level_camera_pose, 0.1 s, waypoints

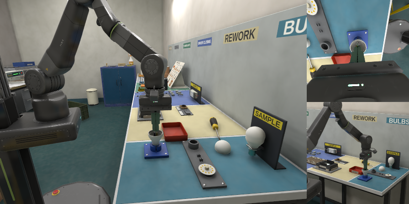R 2 264 546, 0 100 0, -100 0 -6, 0. Camera 1169, -1 29 96, 100 2 0
R501566386500600500400500494000

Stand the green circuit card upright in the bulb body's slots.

R500569386
